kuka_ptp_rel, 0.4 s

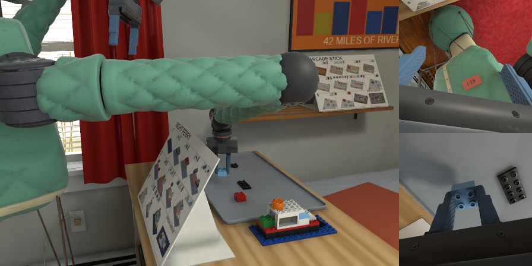R joints 94 34 -111 108 -94 70 23, 728 -60 856, 1 0 -100, 79 -62 0, 30. L joints 143 22 -98 127 149 -65 42, 364 -89 1310, -21 -15 -97, -72 -65 26, 110. Torso joints 673. Base. Camera -41 -1020 1336, 55 79 -27, 82 -58 -2

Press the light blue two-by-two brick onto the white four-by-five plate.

R: PTP_REL {A1 3.24, A2 10.51, A3 -1.45, A4 4.84, A5 0.90, A6 0.82, A7 -11.23}
R: GRIP(0.0)
L: PTP_REL {A1 -0.25, A2 0.17, A3 0.06, A4 0.16, A5 -0.26, A6 0.01, A7 0.12}
SET_torso({t1 1.3})
